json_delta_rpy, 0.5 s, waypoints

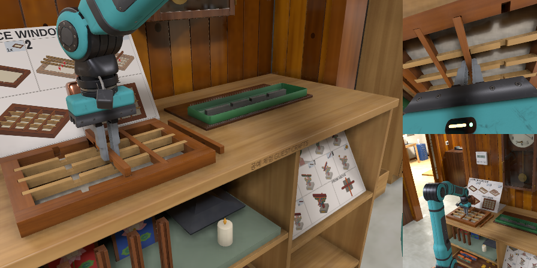R 470 363 43, 2 1 -100, -35 94 0, 11. Camera -112 325 307, 89 -23 -39, -26 -96 -4

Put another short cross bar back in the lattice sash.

{"arm": {"position": {"x": -1.8, "y": -0.4, "z": -10.2}, "rotation": {"roll": -0.2, "pitch": 0.8, "yaw": 0.0}, "grip": 0.00}}
